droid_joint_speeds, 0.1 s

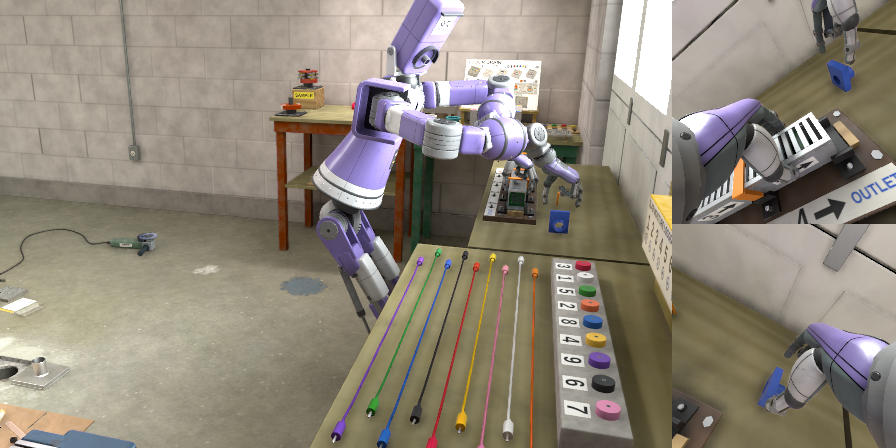R joints 105 55 -87 102 61 -56 57, 577 -191 984, 0 17 -99, 100 3 0, 49, tips 15 3 124, 15 90 125, 6 44 74, -10 40 66. L joints 119 21 -108 120 49 -82 108, 452 -18 965, 1 -2 -100, -100 -1 -1, 48, tips 15 -14 125, 24 -77 125, 6 -77 125, -10 -43 56. Torso joints 453. Base. Camera 477 -2107 1499, -27 91 -31, 96 29 0

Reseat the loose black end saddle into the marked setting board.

[-0.08, -0.01, -0.02, -0.02, -0.08, 0.07, 0.03, 0.50, 0.000, 0.015, 0.000, 0.000, -0.016, 0.000, 0.000, 0.000, 0.000, 0.000, 0.000, 0.000, 0.00, 0.00, 0.00, 0.00, 0.00, 0.00, 0.00, 0.65, -0.010, 0.054, 0.015, 0.000, -0.031, 0.004, 0.006, -0.027, 0.008, 0.000, 0.000, 0.000, 0.000, 0.000, 0.000, 0.00]
